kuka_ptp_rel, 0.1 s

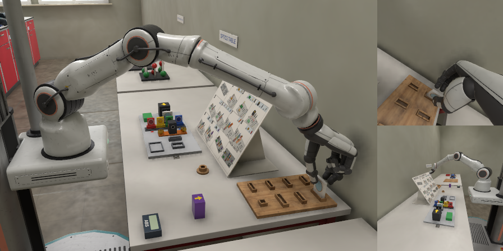R joints 30 54 58 17 44 -58, 804 -339 81, 0 0 -100, 100 -3 0, 24, tips 21 44 177, 33 89 178, 9 90 178, -14 57 94, -31 56 85. Torso joints 471. Base. Camera 245 -1022 592, 21 89 -40, 97 -23 -1

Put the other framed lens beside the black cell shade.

PTP_REL {A1 0.01, A2 0.13, A3 0.06, A4 0.18, A5 -0.19, A6 -0.11}
GRIP(17.1)
SET_thumb({thumb_x 0.0, thumb_y 2.9, thumb_z -1.0})
SET_index({index_x 0.0, index_y -1.0, index_z -0.5})
SET_middle({middle_x 0.0, middle_y -1.4, middle_z -1.0})
SET_ring({ring_x 0.0, ring_y -0.1, ring_z -1.0})
SET_little({little_x 0.5, little_y 0.1, little_z -1.3})
